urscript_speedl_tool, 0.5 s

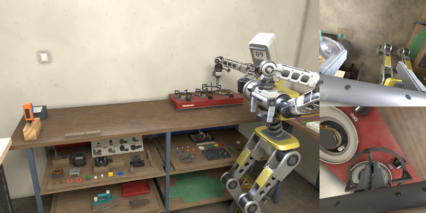R 489 618 2165, 0 100 1, -16 1 -99, 7. L 452 445 1090, 0 100 0, -25 0 97, 110. Base. Camera 789, 0 35 94, 100 -1 0

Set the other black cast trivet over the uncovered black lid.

speedl(in_tool([0.176, -0.149, 0.006, -0.01, 0.00, 0.55]), a=5) # right
rq_move(255) # right
speedl(in_tool([0.000, 0.000, 0.000, 0.00, 0.00, 0.00]), a=5) # left
rq_move(0) # left
set_base([0.000, 0.000, 0.000])
